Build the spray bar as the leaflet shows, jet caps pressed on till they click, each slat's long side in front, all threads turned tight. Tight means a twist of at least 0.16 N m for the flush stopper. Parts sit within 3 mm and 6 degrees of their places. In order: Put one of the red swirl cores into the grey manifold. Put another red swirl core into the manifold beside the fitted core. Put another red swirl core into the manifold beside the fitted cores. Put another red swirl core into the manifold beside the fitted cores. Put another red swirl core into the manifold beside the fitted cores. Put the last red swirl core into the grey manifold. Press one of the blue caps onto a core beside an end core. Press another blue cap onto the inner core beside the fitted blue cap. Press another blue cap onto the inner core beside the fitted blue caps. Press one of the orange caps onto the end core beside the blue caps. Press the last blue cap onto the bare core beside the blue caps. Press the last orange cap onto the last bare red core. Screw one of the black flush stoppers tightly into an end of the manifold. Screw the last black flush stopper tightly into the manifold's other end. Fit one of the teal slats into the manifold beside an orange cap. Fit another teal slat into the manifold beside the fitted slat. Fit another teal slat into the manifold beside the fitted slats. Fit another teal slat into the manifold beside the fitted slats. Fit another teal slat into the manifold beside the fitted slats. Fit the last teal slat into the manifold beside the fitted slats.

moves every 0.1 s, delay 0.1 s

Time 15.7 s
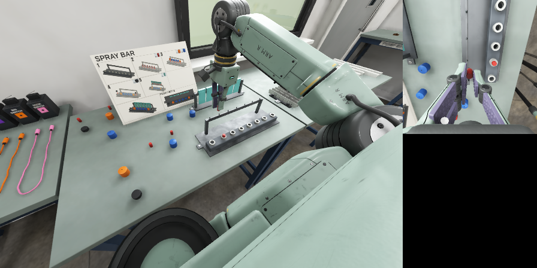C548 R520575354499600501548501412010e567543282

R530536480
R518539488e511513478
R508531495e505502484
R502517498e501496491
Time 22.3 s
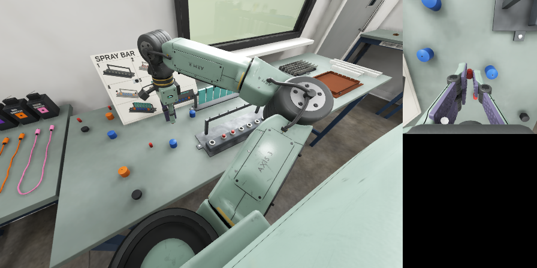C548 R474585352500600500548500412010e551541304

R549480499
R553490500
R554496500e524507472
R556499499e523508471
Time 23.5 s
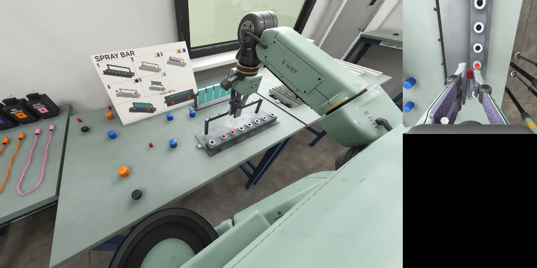C548 R538583350499600500548500412010e573549270

R513526500e505505490
R504516500
R501506500
hold
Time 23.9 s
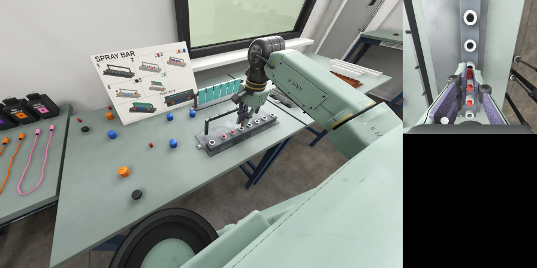C548 R544592350500600500548500412010e575550268

hold
R500503500
R500507500
R500510500
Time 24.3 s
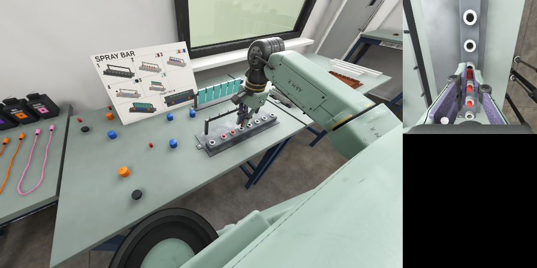C548 R544593350500600500548500412010e575551268

R500510500
R500510500
R500509500500500500512
R500506500
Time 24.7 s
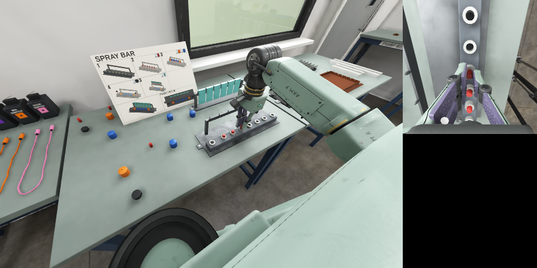C548 R543597350500600500548500412010e575553267

hold
hold
hold
hold
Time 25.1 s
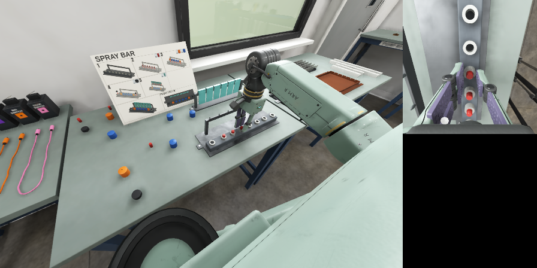C548 R544598350500600500548500412022e576553267

R499487500500500500508
R497473499
R488462498
R477460496
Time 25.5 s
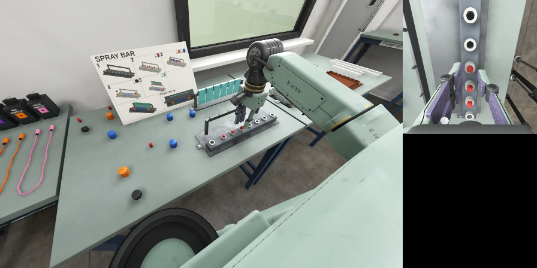C548 R542589350500600500548500412030e574549268

R463468494
R453479493
R447490492e490492517
R445496492e490495520
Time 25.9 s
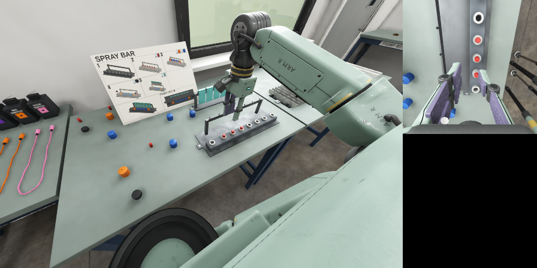C548 R527579348500600500548500412030e571543271

R446502491e491500523
R445503491e489500526
R445505491e487502529
R445504491e484503532
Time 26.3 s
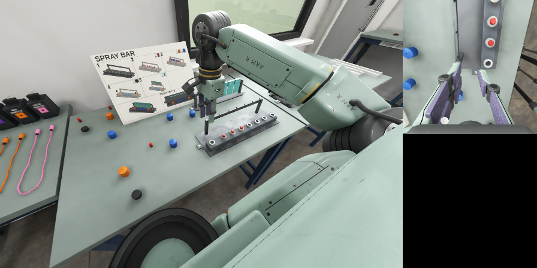C548 R504579344500600500548500412030e566541281

R446504491e481500532
R446504492e477496531
R446504492e475503536
R446504491e472504536
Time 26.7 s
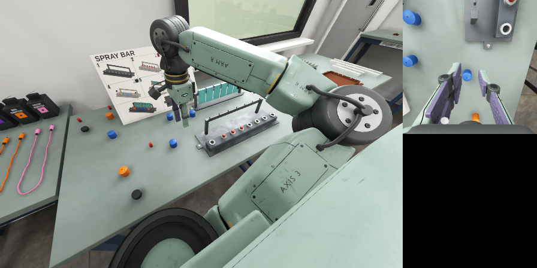C548 R482581341501600500548500412030e558540294

R445506491
R447509492
R451515492
R457522493e471506526
